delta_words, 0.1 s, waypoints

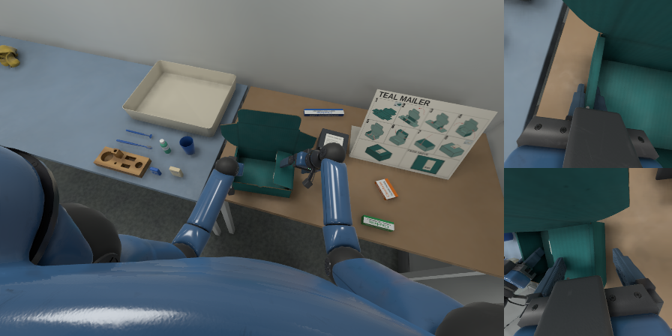R 166 778 442, -37 88 30, 91 40 -5, 90. L -76 845 474, 4 87 49, 99 5 -16, 15. Base. Camera 1671, 0 87 49, 100 0 0

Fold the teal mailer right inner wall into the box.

R left 7 down 6 away 3 tipaway 1 tipright 1 close 18 L down 10 away 1 tipaway 1 close 2 B500500500
